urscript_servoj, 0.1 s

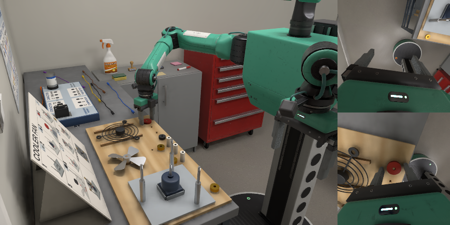R joints 93 68 -110 114 -96 74 -66, 497 -369 25, 0 0 -100, -92 -38 0, 58. L joints 112 73 -91 123 107 -103 52, 436 355 264, 0 0 -100, 0 -100 0, 110. Torso joints 626. Base. Camera 903 650 605, -41 -80 -44, -89 45 1
servoj([1.6261, 1.1894, -1.9175, 1.9942, -1.6742, 1.2938, -1.1483]) # right
rq_move(121) # right
servoj([1.9572, 1.2750, -1.5965, 2.1510, 1.8592, -1.7924, 0.9061]) # left
rq_move(0) # left
set_torso([0.626])
set_base([0.000, 0.000, 0.0000])

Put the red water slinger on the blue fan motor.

servoj([1.6258, 1.1927, -1.9174, 1.9994, -1.6821, 1.2896, -1.1357]) # right
rq_move(214) # right
set_base([0.000, 0.000, -0.0001])
